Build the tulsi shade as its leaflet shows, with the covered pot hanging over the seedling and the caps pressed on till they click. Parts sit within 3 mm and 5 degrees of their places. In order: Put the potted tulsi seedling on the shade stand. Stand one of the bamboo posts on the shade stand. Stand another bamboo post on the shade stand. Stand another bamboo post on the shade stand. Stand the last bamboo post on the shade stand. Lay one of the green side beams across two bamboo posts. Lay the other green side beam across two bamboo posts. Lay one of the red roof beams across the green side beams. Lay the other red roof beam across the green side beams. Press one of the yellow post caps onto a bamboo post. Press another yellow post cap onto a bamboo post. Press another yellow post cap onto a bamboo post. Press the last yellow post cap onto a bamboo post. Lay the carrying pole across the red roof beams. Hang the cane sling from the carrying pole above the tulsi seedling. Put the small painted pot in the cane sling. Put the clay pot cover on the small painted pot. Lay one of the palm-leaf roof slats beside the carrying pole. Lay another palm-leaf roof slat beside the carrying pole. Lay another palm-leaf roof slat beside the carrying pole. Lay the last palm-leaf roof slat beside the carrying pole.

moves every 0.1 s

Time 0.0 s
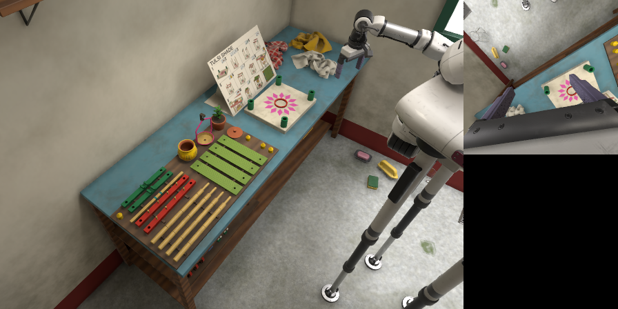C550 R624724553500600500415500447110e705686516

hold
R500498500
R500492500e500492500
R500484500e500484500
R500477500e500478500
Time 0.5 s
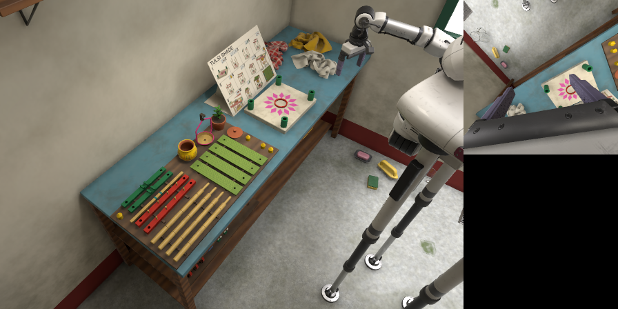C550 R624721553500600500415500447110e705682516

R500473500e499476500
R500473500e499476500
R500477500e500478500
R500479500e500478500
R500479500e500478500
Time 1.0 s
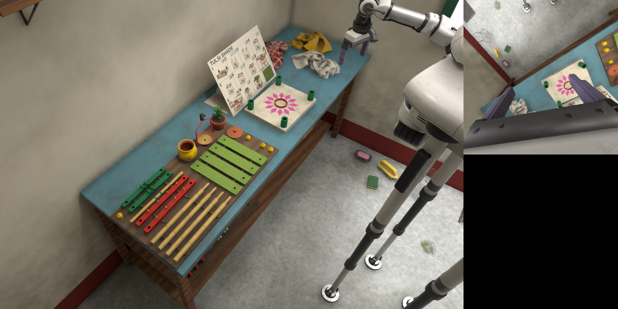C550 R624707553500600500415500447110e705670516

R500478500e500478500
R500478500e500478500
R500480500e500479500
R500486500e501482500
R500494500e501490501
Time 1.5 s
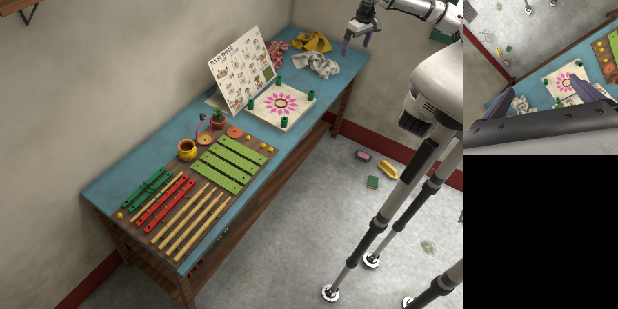C550 R624697553500600500415500447110e705659516

hold
hold
hold
hold
hold
B503503504
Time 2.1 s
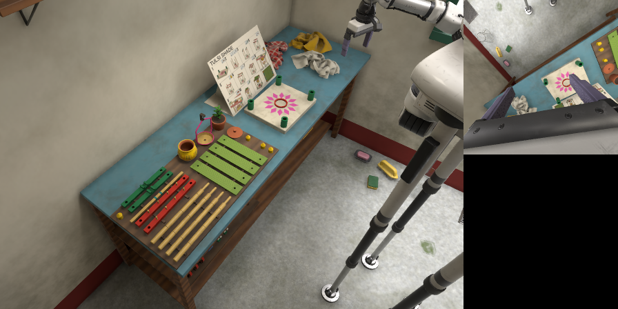C550 R624697553500600500415500447110e705658517

B508510512
B515518521
B521525530
B526531537
B530536543
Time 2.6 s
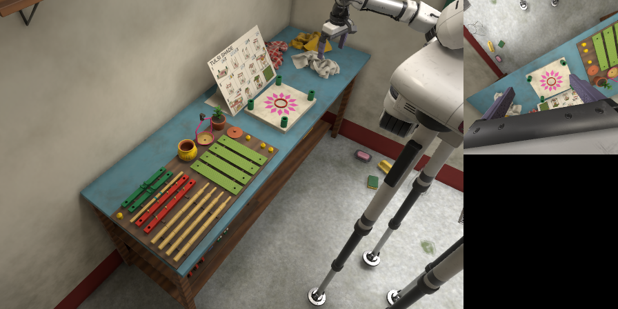C550 R594697548500600500421500439110e683658519

B533540547
B534542550
B534542550
B533541549
B531539546
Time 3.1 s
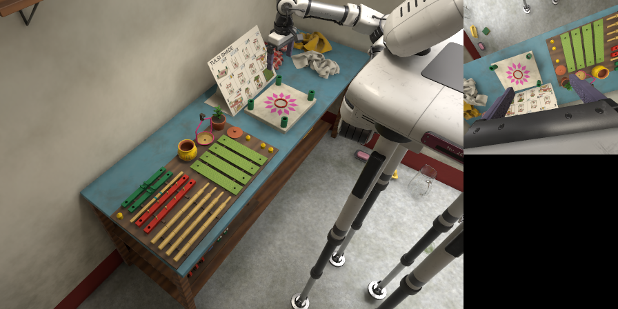C550 R541697531500600500433500426110e634658519

B528535542
B524529535
B519522527
B513515518
B506507509
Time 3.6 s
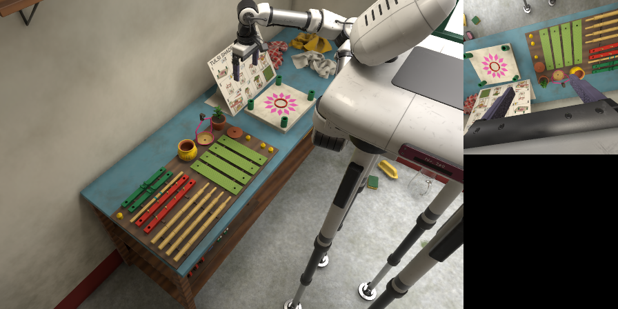C550 R512697517500600500441500419110e602658514

hold
hold
hold
hold
hold
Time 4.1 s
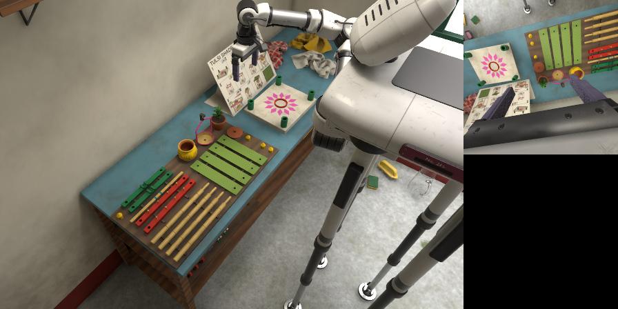C550 R513697517500600500441500419110e602658514

hold
hold
R498509502496507501484
R496519505492514502500
R494528508487521503500
R492533509485525504500
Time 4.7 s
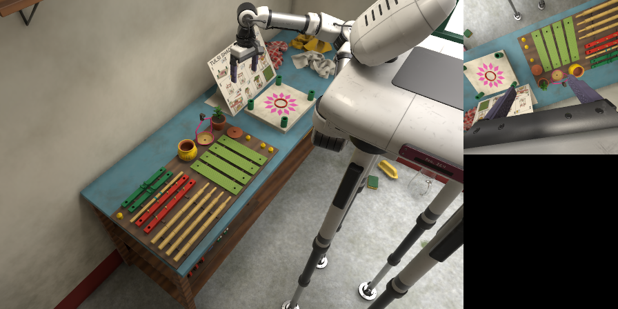C550 R511704519497599490428491431096e602663516

R491535509484528504500
R491535510484528504500
R491535510484528505500
R491535511484528505500e511529503
R490534511484528504500e512527501
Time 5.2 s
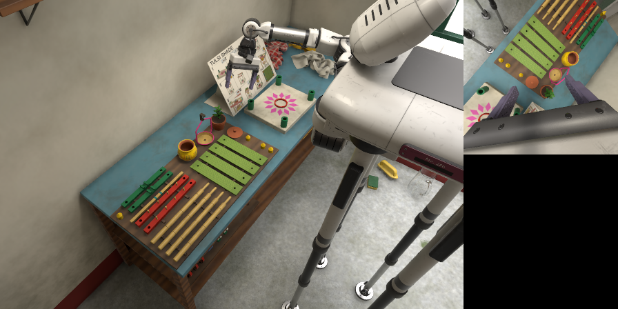C550 R506723524478592467406471481094e606679519

R490534512484528504500
R490534513484528505500
R490534513484528505500
R490534513484528504500
R489533514484528504500
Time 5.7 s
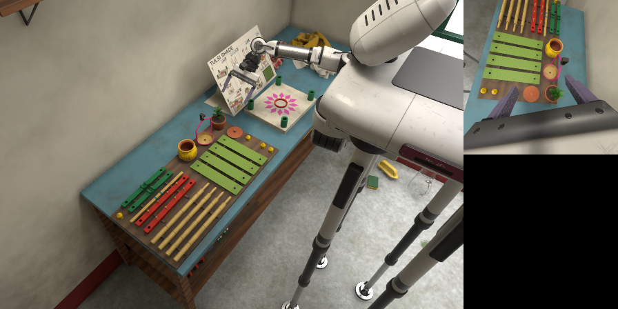C550 R501741531453578459413468538094e612695518

R489533515484528505500
R490534516484528505500
R491534515484528504500
R491534516484528504500
R491534516484528504500e507525491
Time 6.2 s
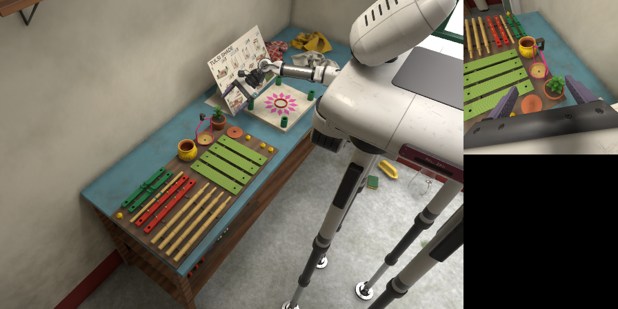C550 R496760539429563469447481583094e618712514

R491534517484528504500e506523491
R492531515486525504500e504521492
R494529513489520503500e502519493
R497524508493512502500e500515495
R499520503497505501500
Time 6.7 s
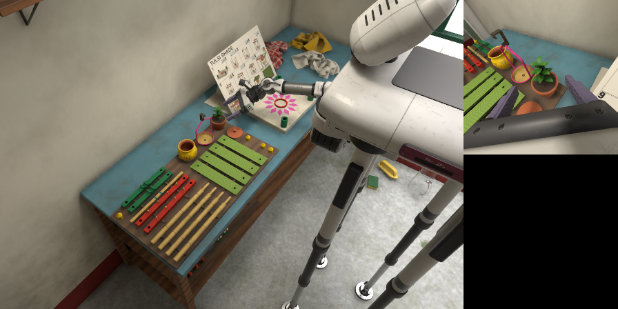C550 R492776545417553486484500599094e619723511

R500512501
R500505501
R500501500
R500501500500501500500
hold
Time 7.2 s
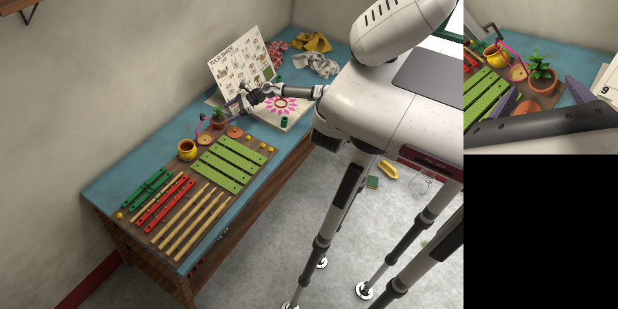C550 R492779546416553487485500599094e618725510

hold
hold
R497503499
R493506499501499499500
R490509499
R489509499
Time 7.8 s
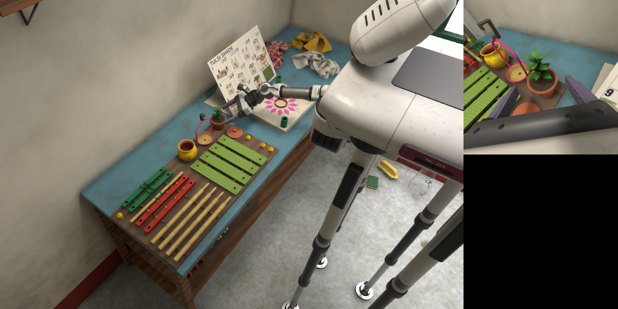C550 R490781545417554487485500599094e616725511

R486510498
R484510497
R485510497
R488508499
R493505499
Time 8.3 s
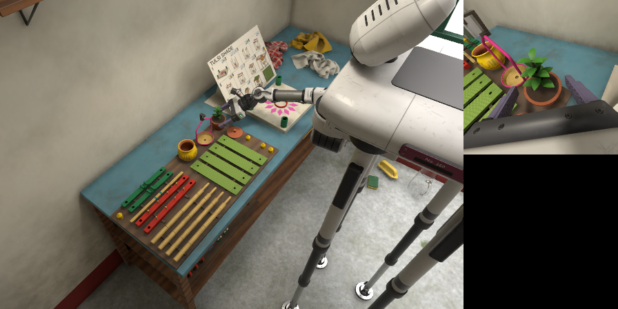C550 R483786544417554487484500599094e610728513

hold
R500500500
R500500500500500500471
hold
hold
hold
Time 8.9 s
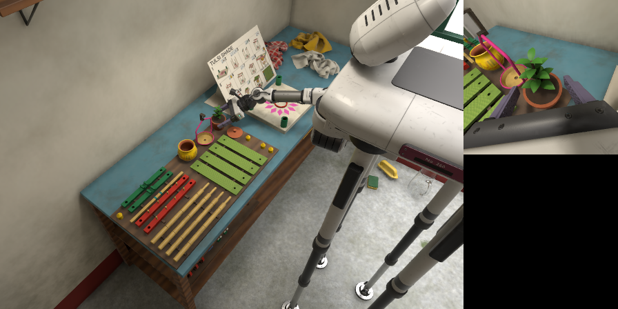C550 R482787544417554487485500599082e609729513

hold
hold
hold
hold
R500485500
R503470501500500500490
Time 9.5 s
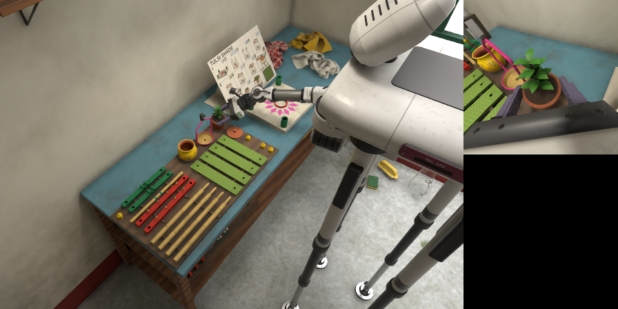C550 R482783544417554487485500599073e609727513

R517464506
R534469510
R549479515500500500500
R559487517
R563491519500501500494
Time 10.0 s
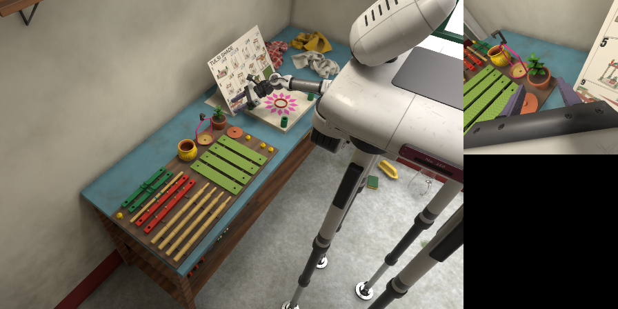C550 R505771551417554488486499599063e624720508

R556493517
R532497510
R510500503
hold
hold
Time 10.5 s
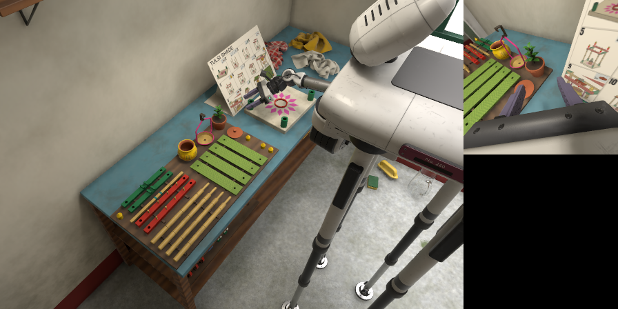C550 R516770555417554489486500599064e632721502

R488503496500500500530
R474507491
R462511486499499500500
R457512485
R459514486
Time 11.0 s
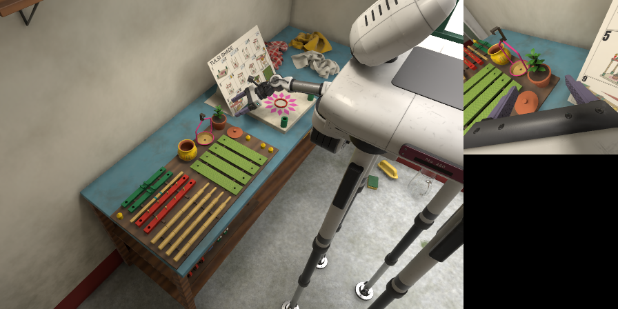C550 R502773550417554487485500599094e625722507

R466515488
R479516493
R490515497
R498510499
R500504499
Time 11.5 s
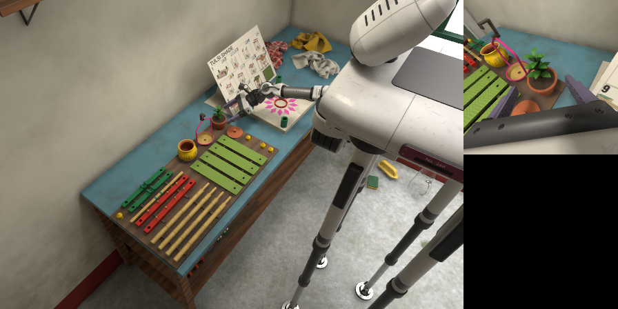C550 R492781546417554487485500599094e618726510

R500501500
hold
hold
hold
R493505499500499500500
R486510498
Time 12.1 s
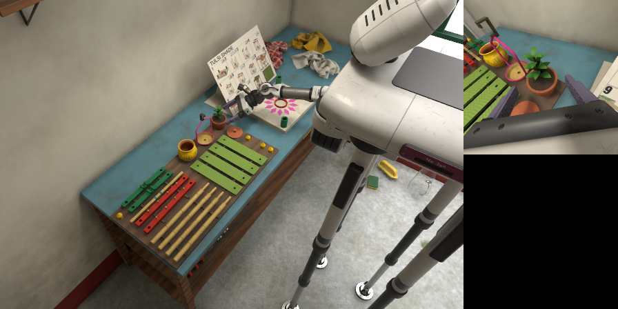C550 R490782546417554487485500599094e617726510

R481512497
R482511498
R483510498
R486509498
R492505499
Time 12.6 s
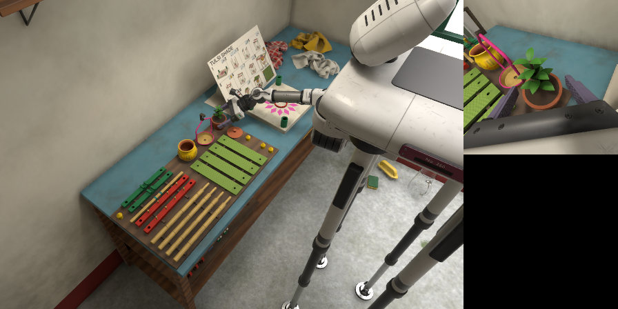C550 R482788545417554487484500599094e609730512

hold
R500500500
R500500500500500500469
hold
hold
hold
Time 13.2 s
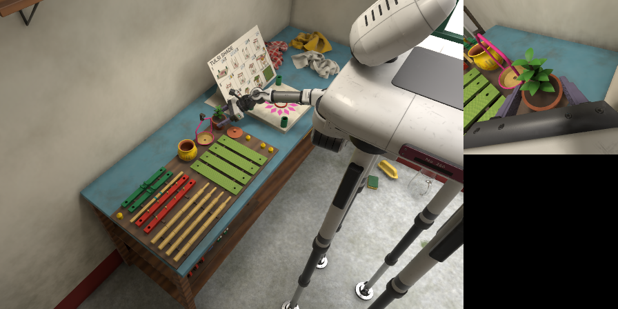C550 R482788545417554487484500599073e608730513

hold
hold
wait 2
R500485500
R503471501
R517464506
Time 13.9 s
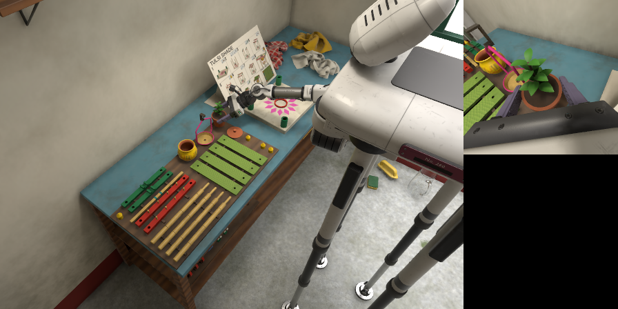C550 R482780545417554487484500599073e609726514

R533469510
R549477516
R558485519500501501500
R563490520
R564491520500501500500
